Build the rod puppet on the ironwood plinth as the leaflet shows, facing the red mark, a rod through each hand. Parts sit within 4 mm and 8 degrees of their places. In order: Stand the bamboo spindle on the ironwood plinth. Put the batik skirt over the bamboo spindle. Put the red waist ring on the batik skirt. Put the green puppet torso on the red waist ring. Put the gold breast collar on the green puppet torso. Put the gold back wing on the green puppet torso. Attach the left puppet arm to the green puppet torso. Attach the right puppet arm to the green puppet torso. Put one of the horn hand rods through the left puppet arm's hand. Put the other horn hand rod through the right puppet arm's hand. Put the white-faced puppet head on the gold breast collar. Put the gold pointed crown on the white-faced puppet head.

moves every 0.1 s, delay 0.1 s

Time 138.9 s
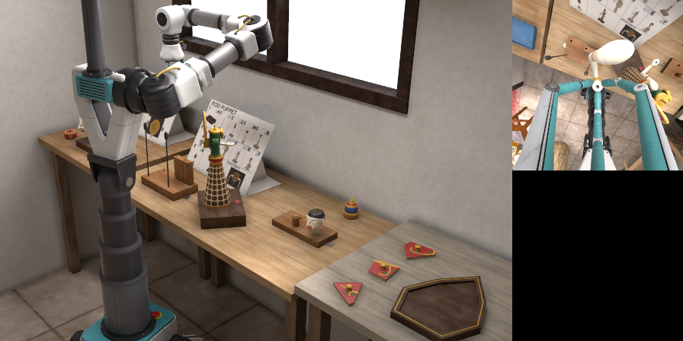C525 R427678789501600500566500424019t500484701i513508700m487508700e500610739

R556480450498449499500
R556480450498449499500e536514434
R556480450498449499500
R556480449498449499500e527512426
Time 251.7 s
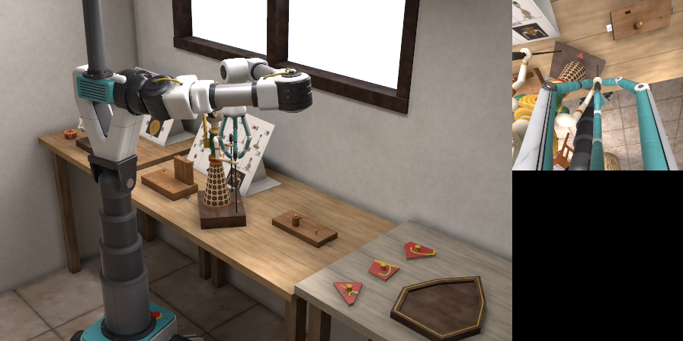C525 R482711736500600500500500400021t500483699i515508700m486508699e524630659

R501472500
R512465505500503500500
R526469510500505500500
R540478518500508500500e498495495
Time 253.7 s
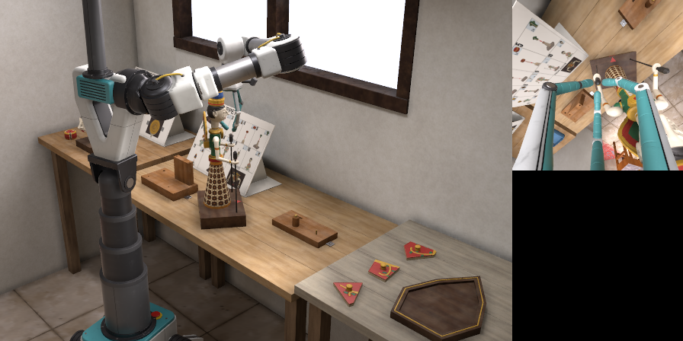C525 R477701775501600500446501416021t500483699i515508700m486508699e521614699

hold
hold
R498510500
R498521500
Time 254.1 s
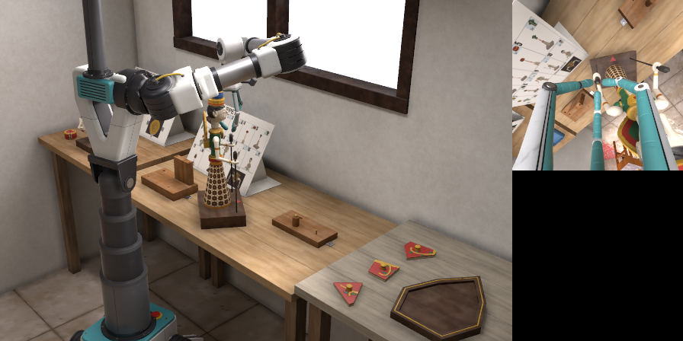C525 R477701775500600501446501416021t500483699i515508700m486508699e521614700

R498528500
R498525501
R497516502
R496508503500500500500
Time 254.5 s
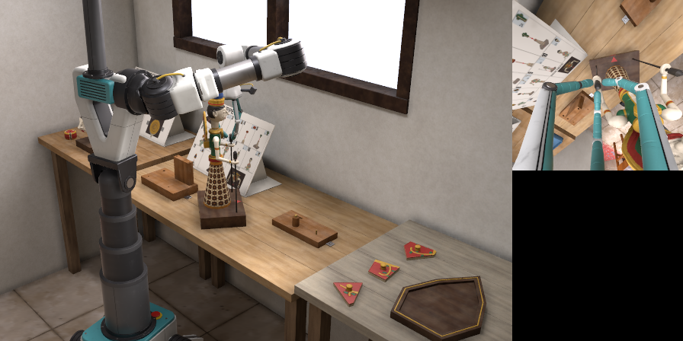C525 R476709775500600500446500416021t500483699i515508700m486508699e522618701

R496502504
R496500505
R496499505
R495499505
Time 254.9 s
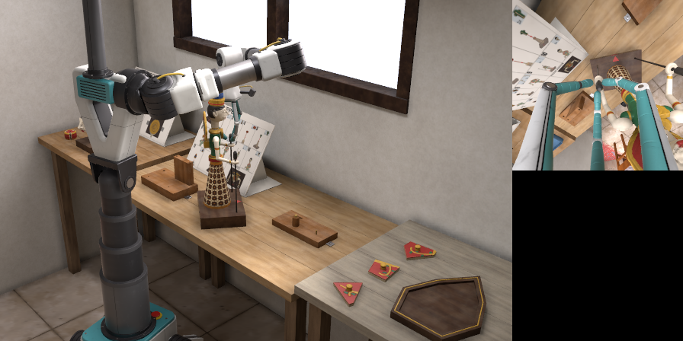C525 R476711777500600500446500416021t500483699i515508700m486508699e521619703

hold
hold
hold
hold
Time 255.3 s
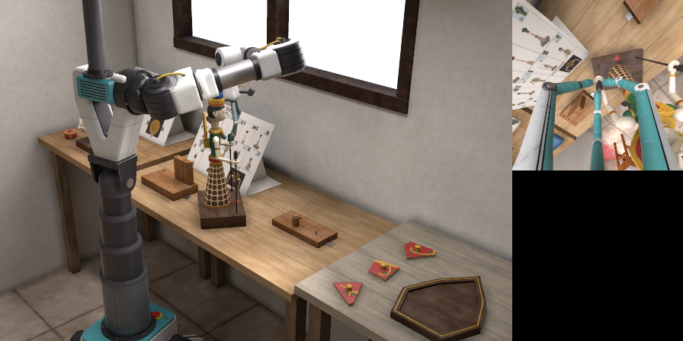C525 R475711778500600500446500416021t500483699i515508700m486508699e521618705

hold
hold
hold
hold
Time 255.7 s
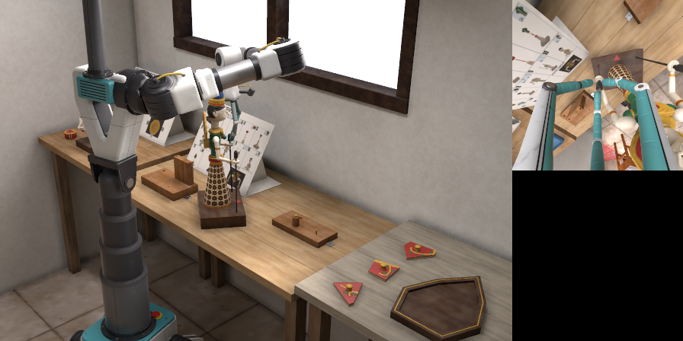C525 R475711778500600500446500416021t500483699i515508700m486508699e521618705

hold
hold
hold
R499486500t500498500i502501499m498502500
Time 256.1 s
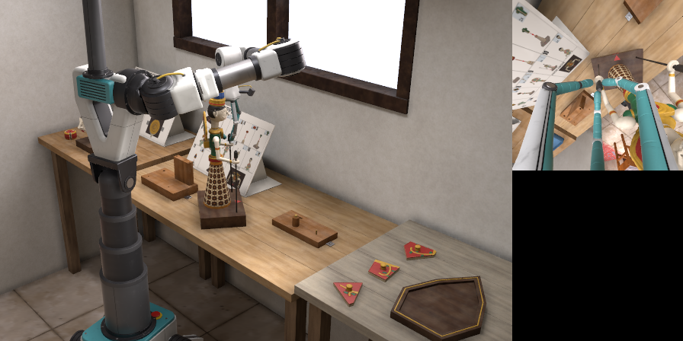C525 R475711778500600500446500416021t500483699i515508700m486508699e521618705

R499474500t500492500i506504499m493504500e498489494
R499461501t500487500i511507500m488507500
R499455501t500484500i514508500m486508500
R500450503t500483500i515509500m485509500
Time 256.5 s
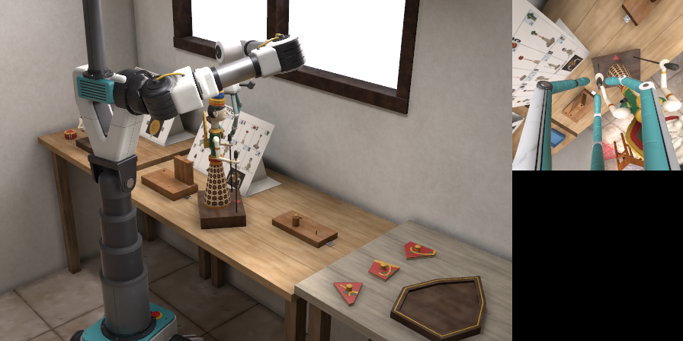C525 R475703778500600501446500416041t500472699i523513699m477513699e521615704

R501446504t500485500i514508500m486508500
R502445504e494480495
R502443504e493479495
R502443503e493480495
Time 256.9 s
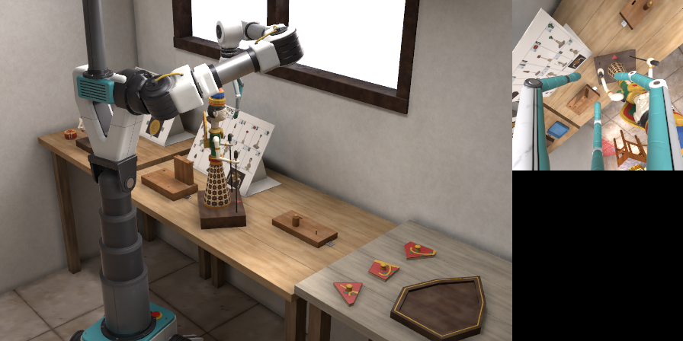C525 R476685779500600500446500416077t500455699i539522700m461522699e519609702

R501443501500501500500e493481495
R499444497499503500500e493481493
R496445491499506500500e493481491
R493446484500508499500e493481486
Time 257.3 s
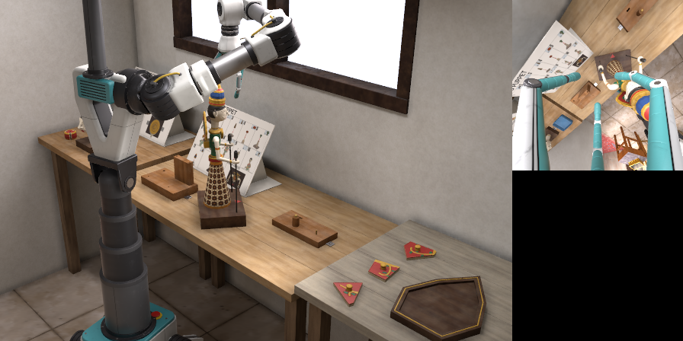C525 R477666780500600500444500417078t500455699i539523700m461523699e516602700

R490449478500510499500e494482482
R489452474500511500500e495484480
R488457474500511500500e495486481
R490465478499509500500e496489484
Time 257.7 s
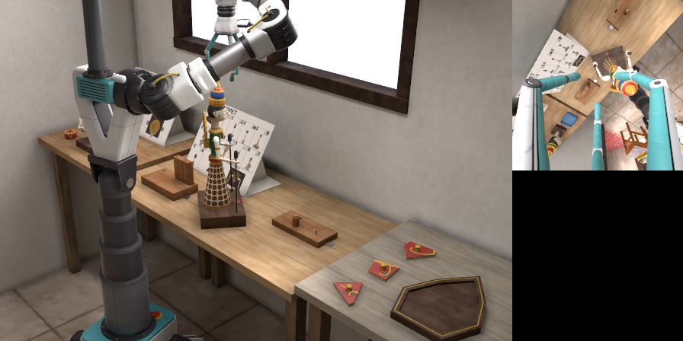C525 R474650773500600501435501424078t500455699i539523700m461523699e514595695

R492474483499507500500
R495484490
hold
R498497498
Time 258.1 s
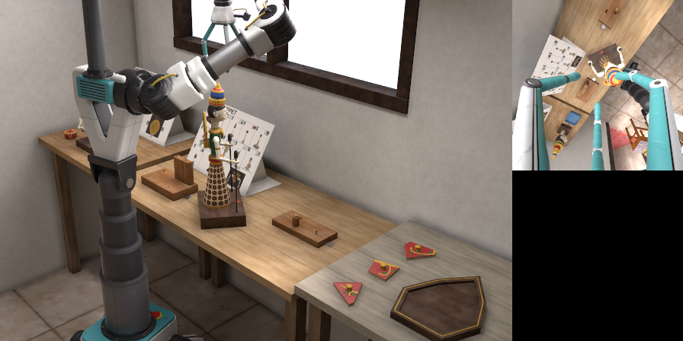C525 R472642767500600500430500429078t500455699i539523700m461523699e512592691

hold
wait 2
R492501488500502500500
R486506477500503500500
R481516468500504500500
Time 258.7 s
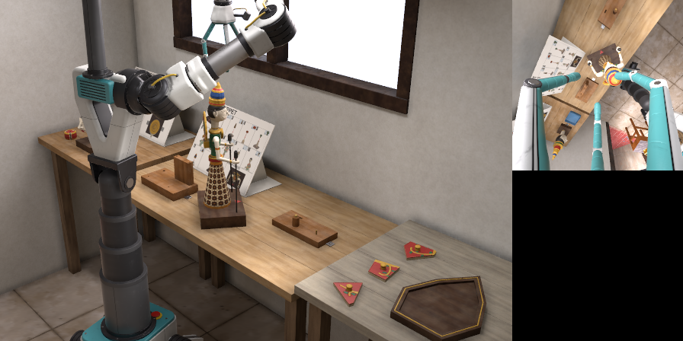C525 R472642766500600500429500429078t500455699i539523700m461523699e512592691

R481526468500504500500
R487538477
R492546488e510518488
R496551496
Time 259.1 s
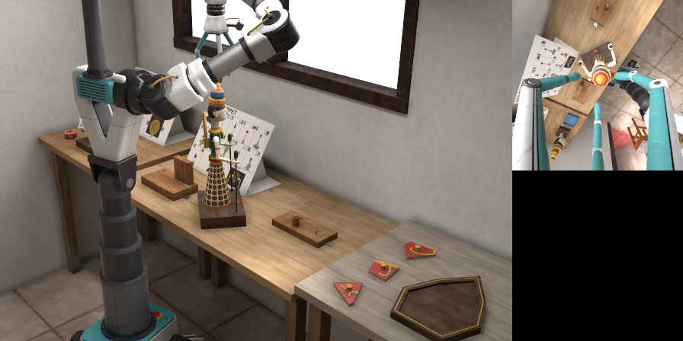C525 R467649756500600500426500433078t500455699i539523700m461523699e515595684

R497552499
R498549500
R498543500
R498534500
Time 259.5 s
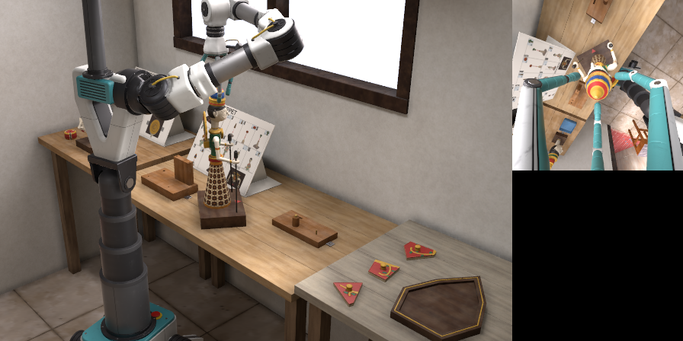C525 R466669755500600500426500433078t500455699i539523700m461523699e519602685

R498526499
R498516499
hold
hold
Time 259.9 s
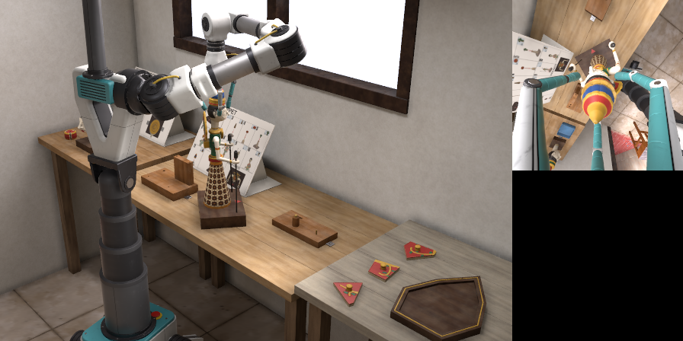C525 R466677755500600500426500433078t500455699i539523700m461523699e520605685

hold
hold
Rt500505500i496497500m504498500
hold
Rt500505500i496498500m504498500
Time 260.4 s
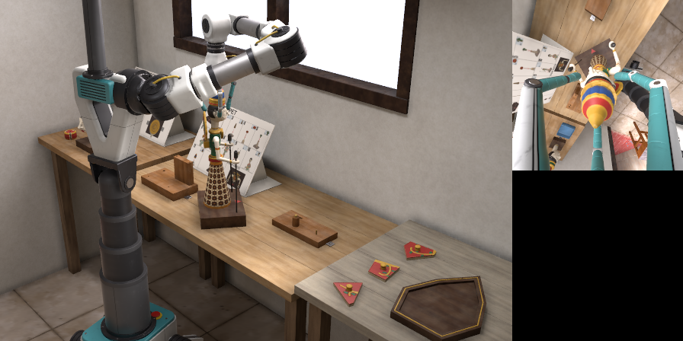C525 R466678755500600500426500433073t500458699i537521700m462522699e520605685

Rt500505500i495498500m504497500
Rt500505500i495498500m504497500
Rt500505500i496497500m504497500
Rt500505500i496497500m504498500
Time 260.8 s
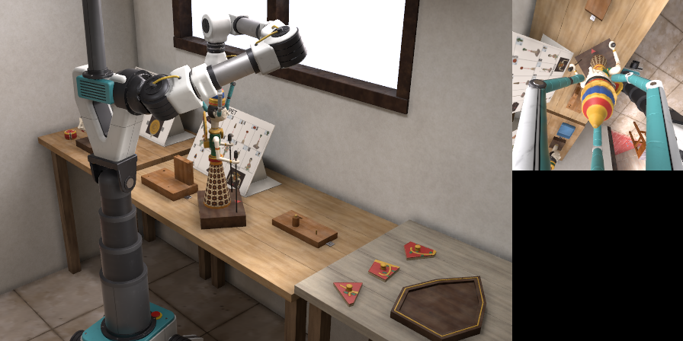C525 R466677755500600500426500433061t500464699i532519700m467518699e520605685

Rt500505500i496497500m505498500
Rt500505500i495498500m505498500
Rt500501500i498499500m502499500
Rt500506499i491495498m508495498
Rt500511497i484491496m515491496
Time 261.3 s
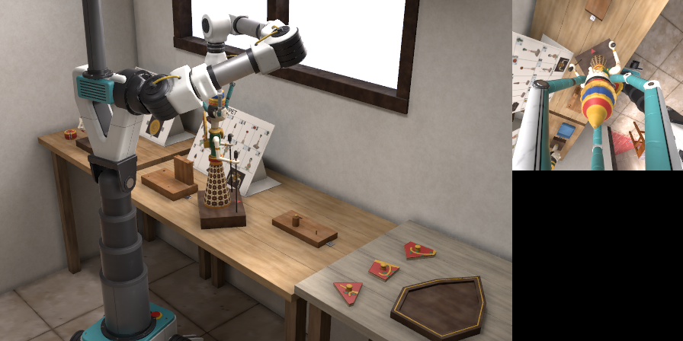C525 R466677755500600500426500433055t500468700i530517700m469517700e520605685

Rt500514496i481489494m519489494
Rm519490495
hold
hold
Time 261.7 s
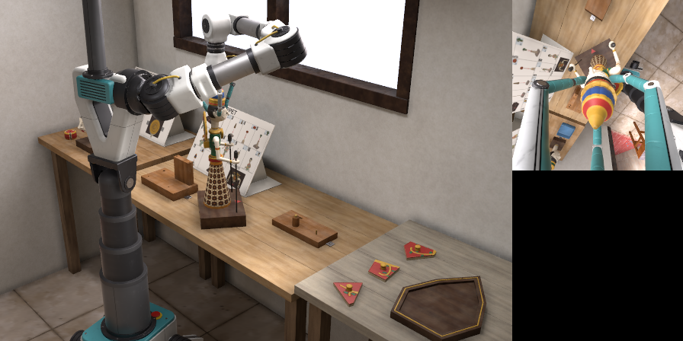C525 R466678755500600500426500433052t500470699i529516699m470516699e520605685

R498498500
R498497500
R497496500501500498500
R496496499
R494497499501500497500e497493498
R493498498501501497500e497493499
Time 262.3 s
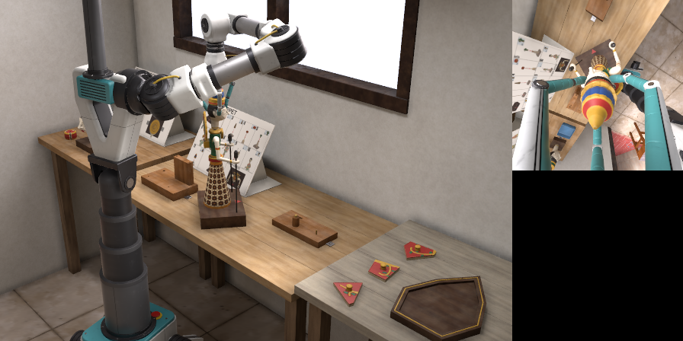C525 R466677755501600501426501433052t500470699i529516699m470516699e520605685

Re498496499
R495498499500500498500
hold
Ri481490495m519491495
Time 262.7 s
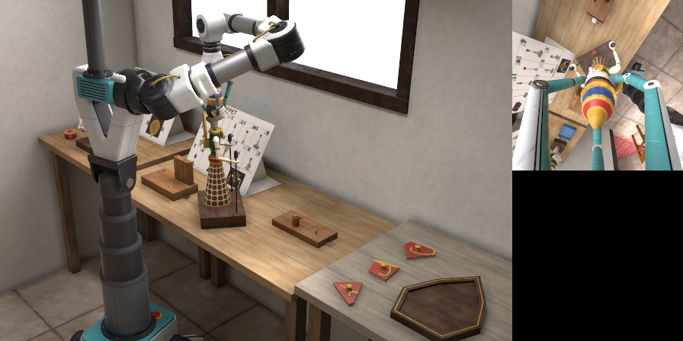C525 R465677755504600501426504433052t500470699i529516699m471516699e518602686

R499499500
R500499500
R501499500
R501499500
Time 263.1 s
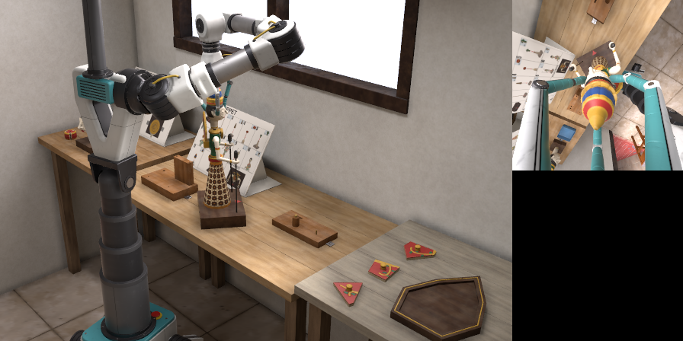C525 R465677755504600501426504433052t500470699i529516699m471517699e518602687

R500500500
hold
R499501500
hold
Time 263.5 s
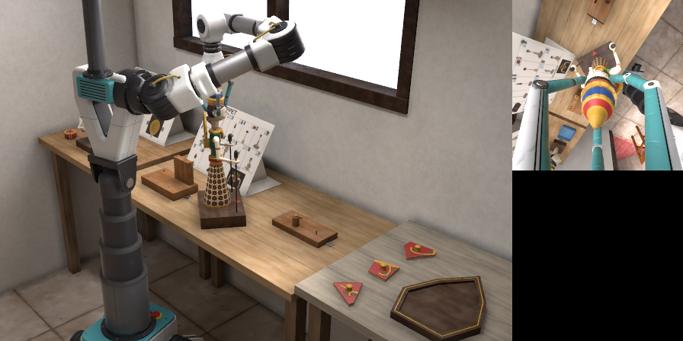C525 R466677755504600501426504433052t500470699i529516699m471517699e519603686

hold
R498499499
hold
hold
hold
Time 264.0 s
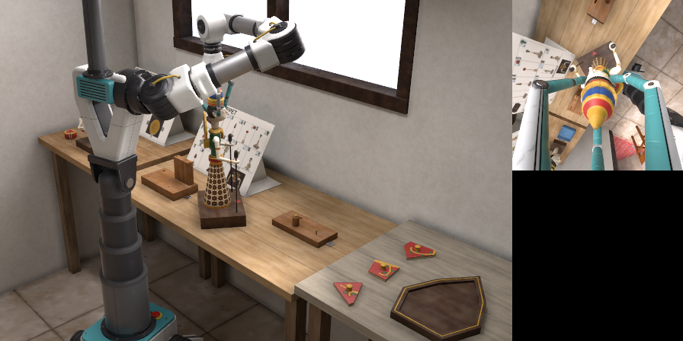C525 R466678755504600501426504433052t500470699i529516699m471517699e519603686

hold
R499498500t500511498i481491495m520492495
hold
hold
R499499500
R499500500
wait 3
Rt500506499i490496498m510496498
Rt500499500i500500501m500500501
Ri501500500m499500500
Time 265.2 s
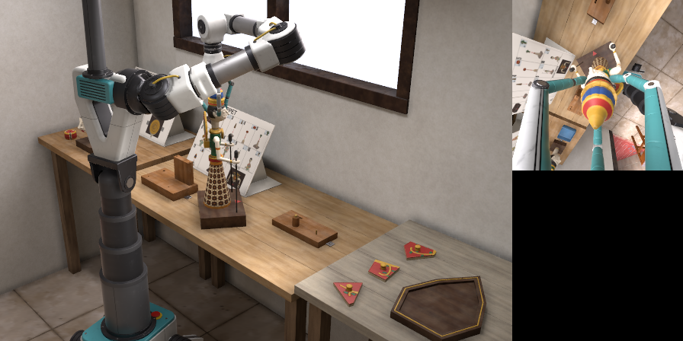C525 R466678755504600501426504433052t500470699i529517699m471517699e519603686

Rt500498500i501500500m499501500
Rt500498500i501501499m499501499
Rt500497500i502501500m498501500
Rt500493500i504503500m495503500
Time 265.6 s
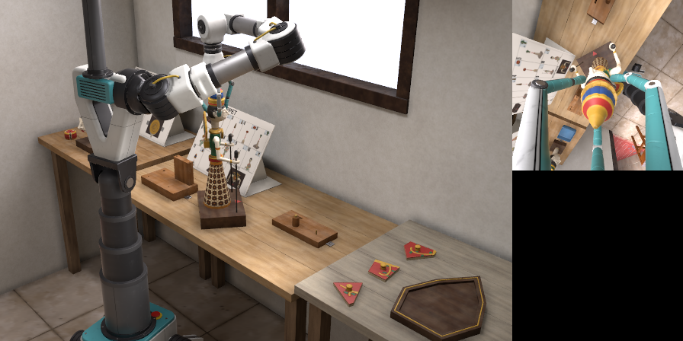C525 R466678755504600501426504433057t500468699i531518700m469519699e519603686

Rm496502500
Rt500495501m498501500
hold
hold
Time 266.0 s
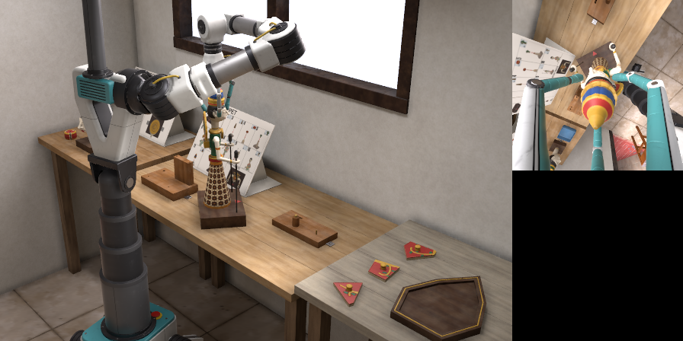C525 R466678755504600501426504433068t500460699i535520700m465521699e519603686

hold
R498484500500500501500
R498467500
R498451500
R498444499500500501500e493485491
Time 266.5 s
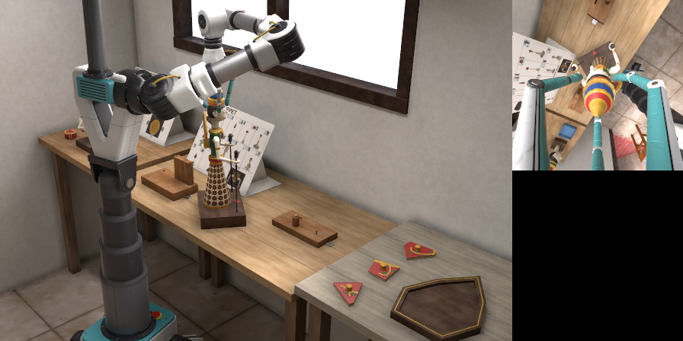C525 R466672755503600501426503433068t500460700i535520700m465521699e518602685

R498441500499500502500e491482492
R498440499499500502500
R492442494499500502500
R485448487
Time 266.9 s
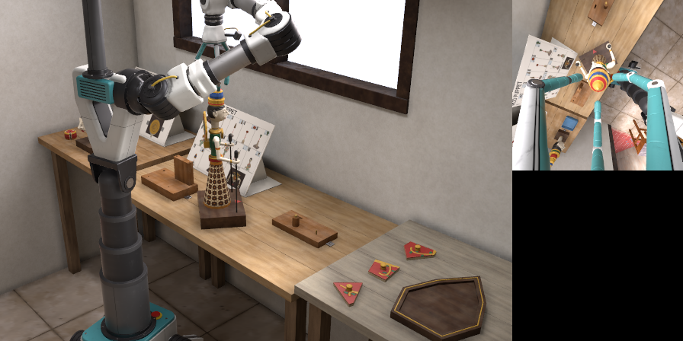C525 R466650755501600501426501433068t500460700i535520700m465521699e515594683

R475461478
R467475472
R468487472
R473492477e496494489
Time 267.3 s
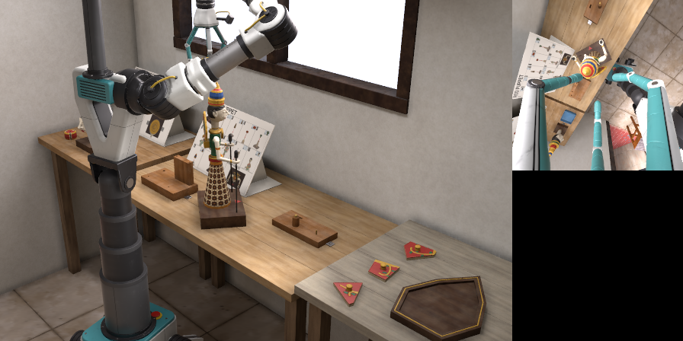C525 R458640748500600501426501433068t500460700i535520700m465521699e512591682

R484496486
hold
R496499498
hold
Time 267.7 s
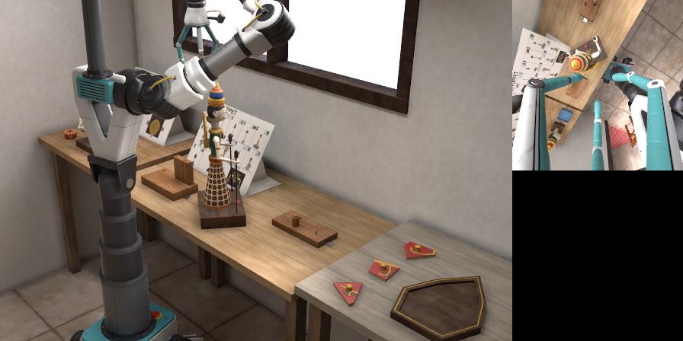C525 R454639743501600500426501433068t500460700i535520700m465521699e511588680

hold
hold
hold
hold
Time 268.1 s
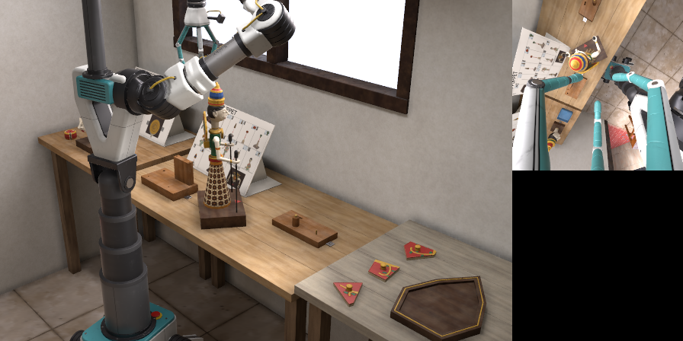C525 R453639743500600500426500433068t500460700i535520700m465521699e511588680

hold
hold
hold
hold
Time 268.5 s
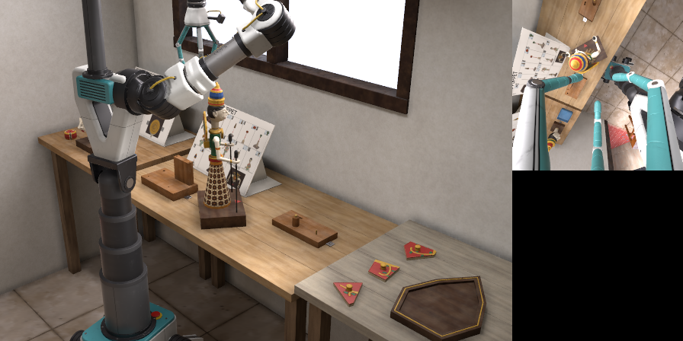C525 R453639743500600500426500433068t500460700i535520700m465521699e511588680

done
